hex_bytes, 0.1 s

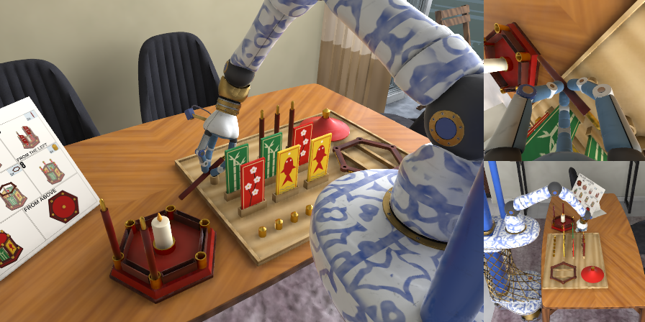R -91 550 769, -32 87 -37, 65 49 58, 10, tips 0 -10 144, 13 7 146, -12 7 146. Base. Camera 1366, -1 57 82, 100 1 0

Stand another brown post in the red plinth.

8017FA7D1800800800FFF800800800800800800800800800800800800
